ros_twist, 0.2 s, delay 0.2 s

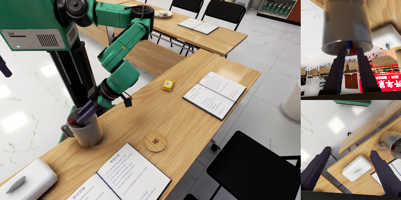R 391 6 1051, 0 0 -100, 0 100 0, 80. L 434 225 890, 13 -73 -67, 98 18 0, 23. Camera 788 441 1337, -69 4 -72, 5 100 1

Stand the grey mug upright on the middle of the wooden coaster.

right_twist: {linear: {x: 0.001, y: -0.001, z: -0.001}, angular: {x: 0.00, y: 0.00, z: 0.00}}
right_gripper: {position: 0.080}
left_twist: {linear: {x: 0.033, y: 0.008, z: 0.034}, angular: {x: 0.67, y: 0.13, z: 0.02}}
left_gripper: {position: 0.027}
